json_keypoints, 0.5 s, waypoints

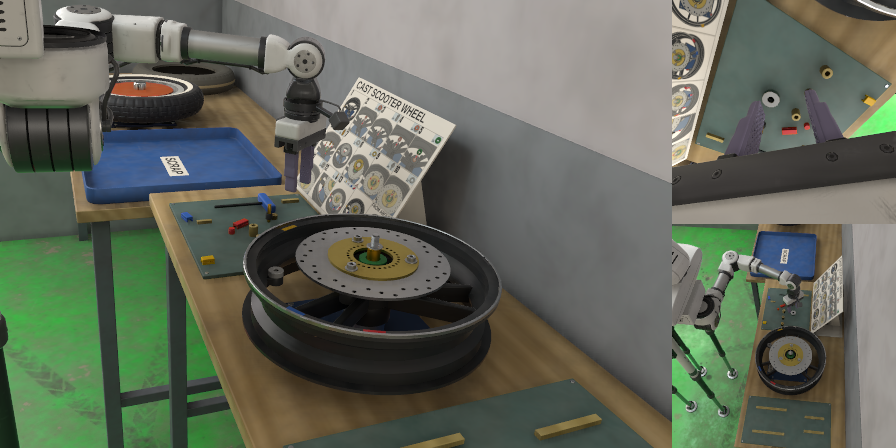R 646 247 135, 0 0 -100, -74 -67 0, 45. Base. Camera 249 -801 541, 38 83 -40, 92 -38 8
{"arm": {"points": [645.8, 247.3, 254.8, 670.2, 268.9, 134.7, 621.6, 224.9, 134.8]}, "base": [0.0, 0.0, 0.000]}

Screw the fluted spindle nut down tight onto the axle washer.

{"arm": {"points": [643.5, 303.3, 190.1, 660.3, 331.8, 70.2, 627.0, 275.4, 70.0]}}
